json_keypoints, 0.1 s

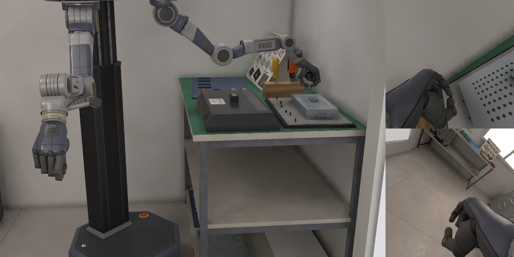R 532 -634 78, 0 0 -100, 73 -69 0, 4, tips 18 33 106, 18 61 108, 7 43 74, -10 40 66, -22 39 60. L 519 695 77, 1 0 -100, -68 -73 0, 0, tips 18 -36 106, 19 -55 108, 6 -45 62, -10 -43 56, -22 -42 51. Base. Camera 1451 -1200 525, -62 72 -30, 76 65 -1
{"right": {"points": [532.5, -633.4, 198.0, 523.6, -625.4, 78.0, 541.2, -642.2, 78.1], "thumb": [18.0, 32.7, 106.1], "index": [18.1, 60.8, 107.5], "middle": [6.7, 43.4, 74.1], "ring": [-10.1, 40.3, 66.0], "little": [-21.6, 38.7, 59.9]}, "left": {"points": [518.7, 695.7, 197.2, 512.5, 688.1, 77.1, 526.1, 702.7, 77.2], "thumb": [17.7, -36.1, 106.3], "index": [19.3, -54.7, 108.1], "middle": [6.5, -45.0, 62.4], "ring": [-10.4, -43.2, 56.1], "little": [-21.9, -41.6, 51.1]}, "base": [0.0, 0.0, 0.000]}

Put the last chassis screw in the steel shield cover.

{"right": {"points": [532.5, -633.5, 198.1, 523.5, -625.3, 78.1, 541.4, -642.2, 78.1], "index": [18.0, 60.7, 107.5], "middle": [6.6, 43.5, 74.3], "ring": [-10.2, 40.4, 65.8], "little": [-21.3, 38.7, 59.9]}, "left": {"points": [519.5, 694.5, 193.7, 513.2, 686.8, 73.7, 527.0, 701.6, 73.7], "thumb": [18.2, -41.2, 103.4], "index": [20.0, -50.1, 105.5], "middle": [6.5, -45.1, 62.4], "ring": [-10.5, -43.5, 55.9], "little": [-21.3, -41.1, 51.5]}}
